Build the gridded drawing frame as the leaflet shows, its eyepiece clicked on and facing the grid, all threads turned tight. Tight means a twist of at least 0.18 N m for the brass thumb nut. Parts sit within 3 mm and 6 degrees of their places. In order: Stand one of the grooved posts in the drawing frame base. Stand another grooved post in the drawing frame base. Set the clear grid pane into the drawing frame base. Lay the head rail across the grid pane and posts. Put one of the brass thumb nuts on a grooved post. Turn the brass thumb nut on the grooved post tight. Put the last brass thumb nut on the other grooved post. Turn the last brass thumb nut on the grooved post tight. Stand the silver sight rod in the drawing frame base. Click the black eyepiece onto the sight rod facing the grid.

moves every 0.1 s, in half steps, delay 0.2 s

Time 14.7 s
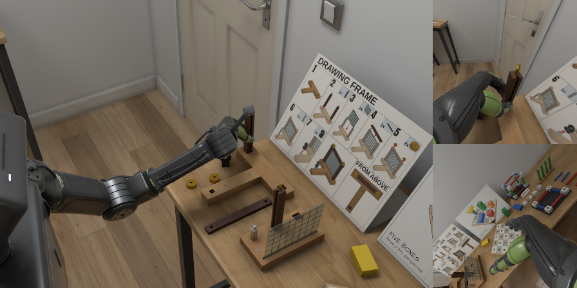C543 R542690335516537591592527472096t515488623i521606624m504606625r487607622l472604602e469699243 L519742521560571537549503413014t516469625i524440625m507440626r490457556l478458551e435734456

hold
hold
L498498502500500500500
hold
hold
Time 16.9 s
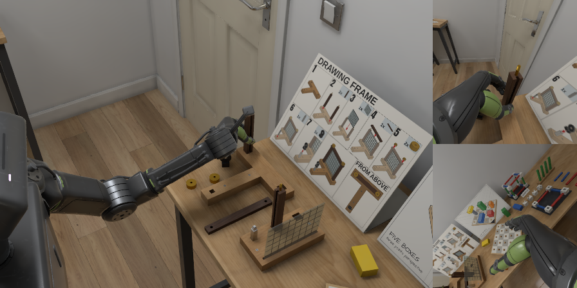C543 R542690335516537591592527472096t515488623i521606624m504606625r487607622l472604602e469699243 L519742521560571536549503413030t515476625i524431625m507431625r490459561l478460556e435734456

L468432483r500500502
L480434489r500499501
L492448497r500499501
L500470502r500499501
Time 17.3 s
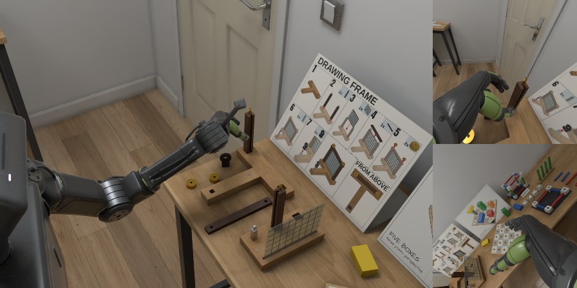C543 R541690335516537591592527472096t515488623i521606624m504606625r487607622l472604602e469699243 L513730517560571537549503413043t515482625i524424625m507424625r490461565l478461559e434735457

L500488502
L498496500498500500500
hold
L498498500500500500500
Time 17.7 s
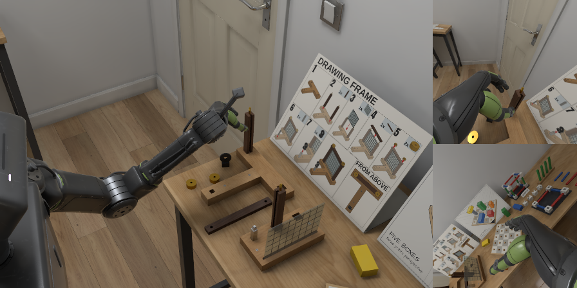C543 R542690335516537591592527472096t515488623i521606624m504606625r487607622l472604602e469699243 L513725517560571536550503413043t515482625i524424625m507424625r490460566l478461560e435733458

hold
hold
R498488500e500490500 L498490502e497488506
R498472500e500474500 L498474502e497474506
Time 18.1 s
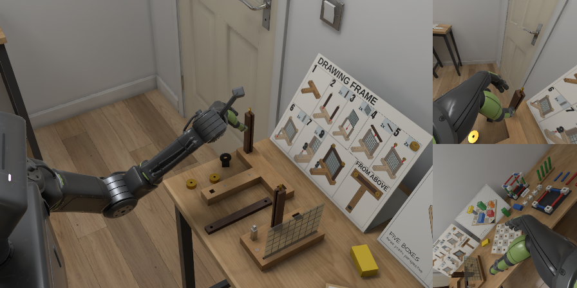C543 R542690335516537591592527472096t515488623i521606624m504606625r487607622l472604602e469699243 L513725517560571536550502413043t515482625i524424625m507424625r490460566l478461560e435733458

R498456500e502460500 L498458502e499460504
R498450502e502454500 L498450500e502456500
R498450502e502452500 L496450499e502454500
R498456500e500458500 L496458499e498458500
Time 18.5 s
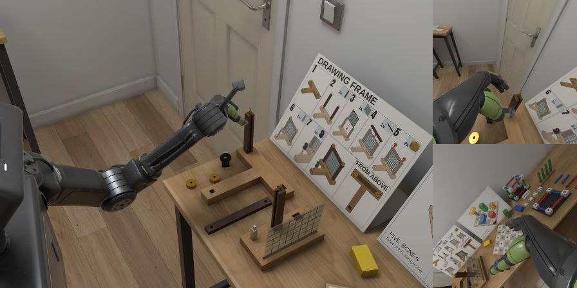C543 R542684335516537591592527472096t515488623i521606624m504606625r487607622l472604602e470694243 L513718517560571536550502413043t515482625i524424625m507424625r490460566l478461560e435728459

R496470499e496470501 L498472500e496466499
hold
hold
hold
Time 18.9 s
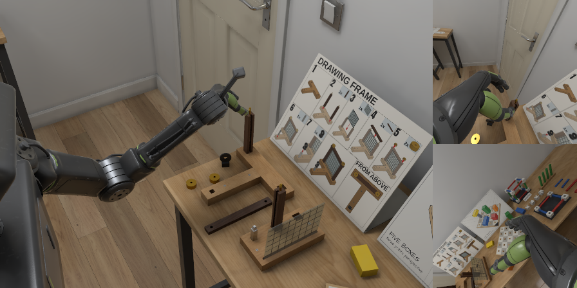C543 R542676335516537591592527472096t515488623i521606624m504606625r487607622l472604602e469685243 L513711517560571536550502413043t515482625i524424625m507424625r490460566l478461560e435719459

hold
hold
L489500480
L483504457
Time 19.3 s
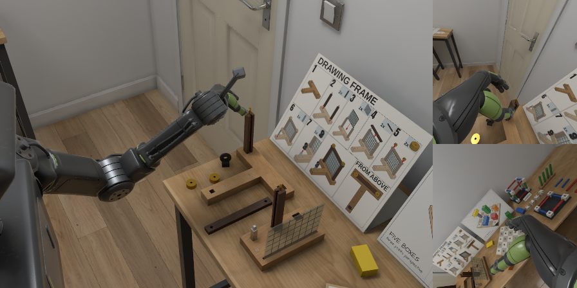C543 R542676335516537591592527472096t515488623i521606624m504606625r487607622l472604602e469685243 L513711517560571536550502413043t515482625i524424625m507424625r490460566l478461560e435719459

L475508431
L469512414
L466514406
L467514404498500500500
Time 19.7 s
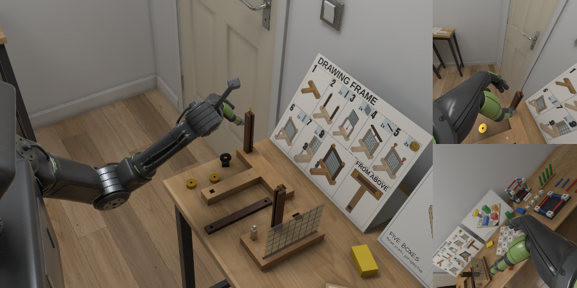C543 R542676335516537591592527472096t515488623i521606624m504606625r487607622l472604602e469685243 L509712506560571536549502413044t515482625i524424625m507424625r490460566l478461560e432723455

L473514401e490534438
L480516400e495530430
L496518400e502522436
L512520403498500500500e513514443
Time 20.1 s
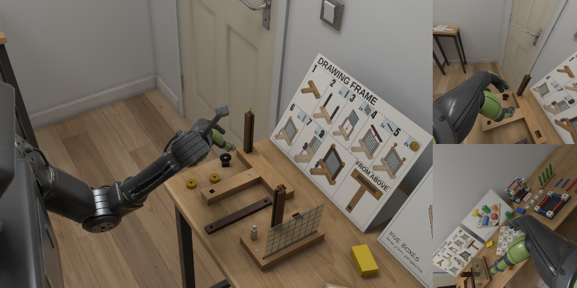C543 R541676335516537591592527472096t515488623i521606624m504606625r487607622l472604602e469685243 L503715485561571536549502413044t515482625i524424625m507424625r490460566l478461560e428730444

R498498502 L533520408e527504448
L550518417e538494449
L565516425e546486451
L574516433498500498500e552478468
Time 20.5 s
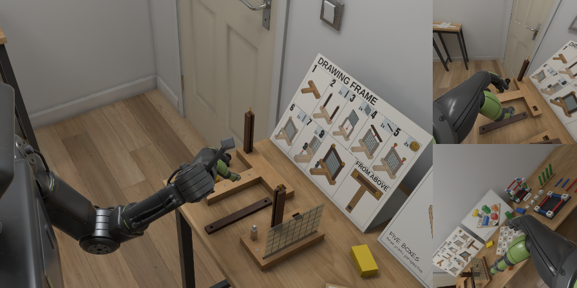C543 R542676335516537591592527472096t515488623i521606624m504606625r487607622l472604602e469685243 L507720464560571535550501413044t515482625i524424625m507424625r490460566l478461560e431734432

L574518441e555470499
L568520454e549468508
L550522478e535476508
L533520495e520486503
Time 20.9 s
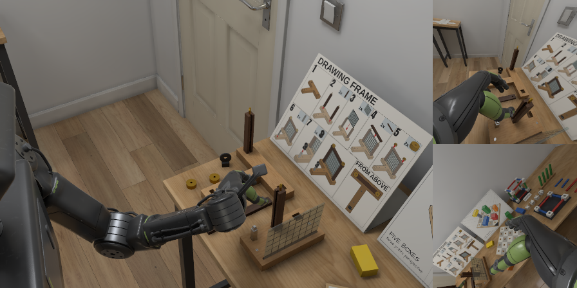C543 R542676335516537591592527472096t515488623i521606624m504606625r487607622l472604602e469685243 L523724449561571536550501413044t515482625i524424625m507424625r490460566l478461560e442729425

L514514504e508494501
hold
hold
hold
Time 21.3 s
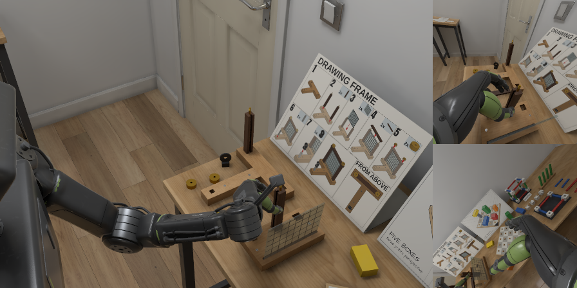C543 R542676335516537591592527472096t515488623i521606624m504606625r487607622l472604602e469685243 L530728448561571535550500413044t515482625i524424625m507424625r490460566l478461560e447726426

hold
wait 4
L507508507t500494500i500505500m500505500
L518520513
L520522515t500494500i500505500m500505500
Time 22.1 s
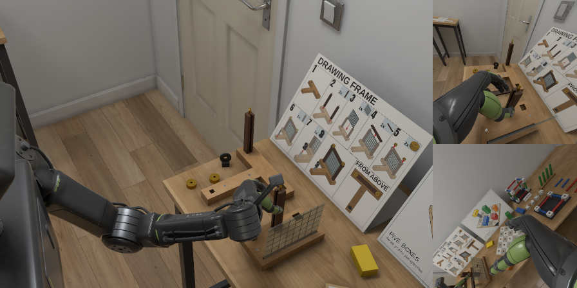C543 R542676335516537591592527472096t515488623i521606624m504606625r487607622l472604602e469685243 L530728448561571535550500413044t515482625i524424625m507424625r490460566l478461560e446726426

L516518513500500500500t500495500i500505500m500505500
L509510508t500495500i500505500m500505500
Lt500495500i500505500m500505500
Lt500495500i500505500m500505500
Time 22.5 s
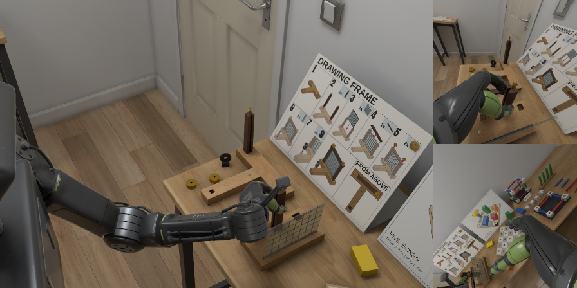C543 R542676335516537591592527472096t515488623i521606624m504606625r487607622l472604602e469685243 L534733451561571535550500413029t515475625i524431625m507431625r490460566l478461560e448725426

Lt500495500i500505500m500505500
Lt500495500i500505500m500505500
Lt500499500m500505500
Lt500492498i499504499m500503499r500500499
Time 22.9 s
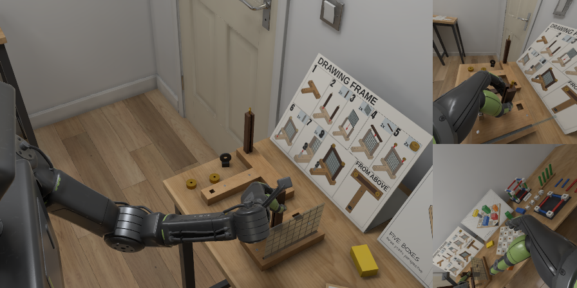C543 R542676335516537591592527472096t515488623i521606624m504606625r487607622l472604602e469685243 L534733451561571535550500413018t515470625i524437626m507436625r490460566l478461560e448725426

Lt501483495i499506498m499505497r500500497l501500497
Lt502477491i498509496m499508495
Lt502479492r500500497
L498492500t502479493i498512497m500511496r500500497l501500498
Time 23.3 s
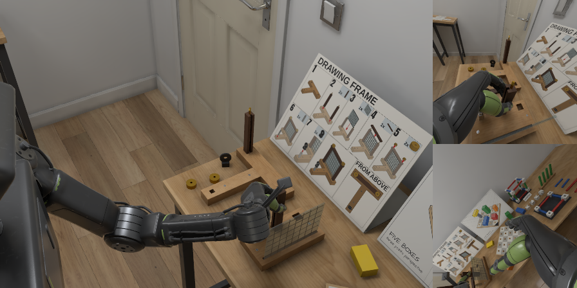C543 R542676335516537591592527472096t515488623i521606624m504606625r487607622l472604602e469685243 L534733451561571535550500413016t515469625i524438626m507438626r490460565l479461559e448725426

L496482499i499512497l501500498
L498472500r500500497l500500498
L498468502l500500498
L498466502r500499497l500500498e512488512
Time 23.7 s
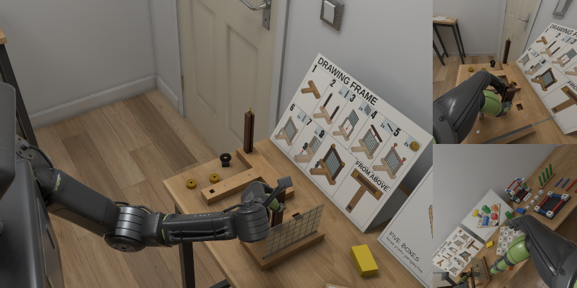C543 R542676335516537591592527472096t515488623i521606624m504606625r487607622l472604602e469685243 L534732451561571535550500413015t515468624i524439626m507438625r490460561l479461555e448724426

L496470501e514486516
L496480501r500499498l500499498
hold
hold
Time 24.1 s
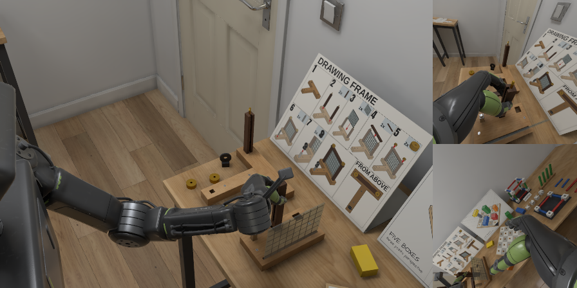C543 R542676335516537591592527472096t515488623i521606624m504606625r487607622l472604602e469685243 L534726450561571535550500413015t515468625i524439626m507438625r490459558l479461553e450722428

L499496508502508500500r499499499l500499499
L499494516504518503500
L500494524506526503500
L502490529508532503500
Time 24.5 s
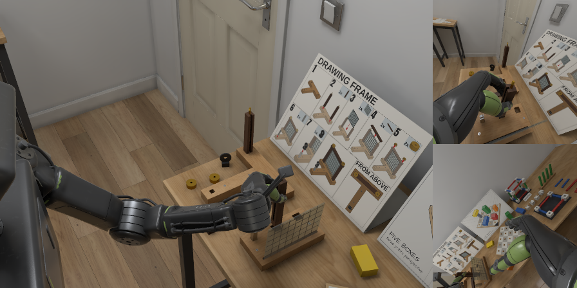C543 R542676335516537591592527472096t515488623i521606624m504606625r487607622l472604602e469685243 L534725451562571534548501412015t515468625i524439626m507438625r490459557l478459552e450722429

L501488531510536504500
L501488531509538506500e467502557
L501488531507538505500
L503488531508538503500t503478492r500499499
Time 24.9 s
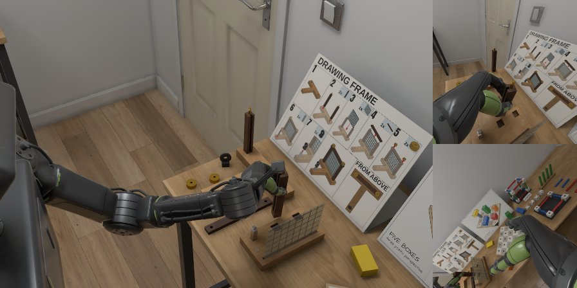C543 R542676335516537591592527473096t515488623i521606624m504606625r487607622l472604602e469685243 L535723456566571523527507404015t515468625i524439626m507438625r490458556l478459551e444724438

L503488533508538503500
L501488533508538503500
L501488531508538503500
L503488531509536506500e469478556
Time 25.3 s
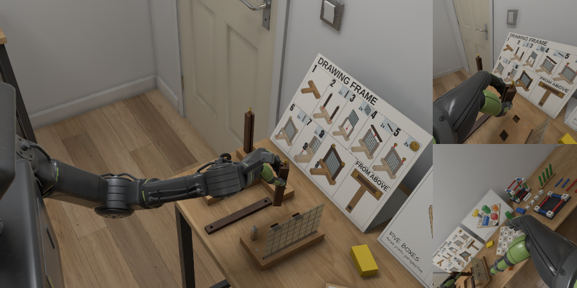C543 R542676335516537591592527472096t515488623i521606624m504606625r487607622l472604602e469685243 L537721462568573508498513401015t515468625i524439626m507438625r490457556l478459551e437723450

L503488531509536506500e471472556
L505488531508538503500e471470554
L505488531508538503500
L503488531507538505500t504479493
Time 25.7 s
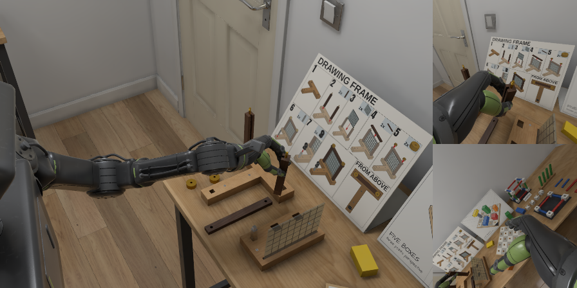C543 R542676335516537591592527472096t515488623i521606624m504606625r487607622l472604602e469685243 L538719468565576494470519406015t515468625i524439626m507438625r490457556l478459551e430719462

L503490529507538505500
L504492527508538503500
L502498523508538503500
L501502518507538505500
